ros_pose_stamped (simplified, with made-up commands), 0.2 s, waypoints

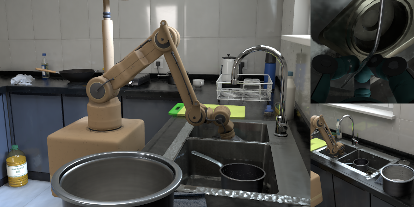R 623 15 29, 32 13 -94, 87 35 34, 2, tips 0 -15 115, 9 5 112, -7 4 111. Camera 652 -1364 569, -26 94 -21, 96 27 -2
pose: {position: {x: 0.6225, y: 0.0147, z: 0.0291}, orientation: {x: 0.551, y: 0.816, z: 0.145, w: 0.097}}
gripper: {position: 0.0019}
thumb: {thumb_x: 0.0000, thumb_y: -0.0152, thumb_z: 0.1145}
index: {index_x: 0.0089, index_y: 0.0051, index_z: 0.1124}
middle: {middle_x: -0.0074, middle_y: 0.0043, middle_z: 0.1114}

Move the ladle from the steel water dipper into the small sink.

pose: {position: {x: 0.6225, y: 0.0147, z: 0.0291}, orientation: {x: 0.551, y: 0.816, z: 0.144, w: 0.097}}
gripper: {position: 0.0021}
thumb: {thumb_x: 0.0000, thumb_y: -0.0148, thumb_z: 0.1136}
index: {index_x: 0.0092, index_y: 0.0047, index_z: 0.1118}
middle: {middle_x: -0.0080, middle_y: 0.0041, middle_z: 0.1110}
